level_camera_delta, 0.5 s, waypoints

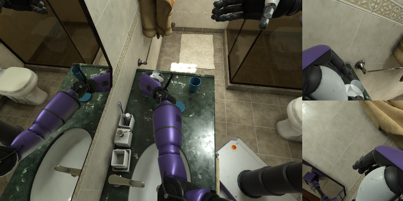R 320 412 617, -74 0 -67, -67 3 74, 168, tips 26 -18 216, 37 182 218, 7 183 219, -22 184 213, -49 181 180. L -33 902 726, 27 57 78, 94 0 -33, 25, tips 27 -49 217, 27 -123 219, 11 -79 110, -18 -74 98, -39 -73 90. Camera 950, -6 87 50, 100 7 0

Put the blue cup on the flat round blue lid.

R500500500500500500500t500500500 L500470470500500500510t500510500i500498500m500501515r501504513l503506512
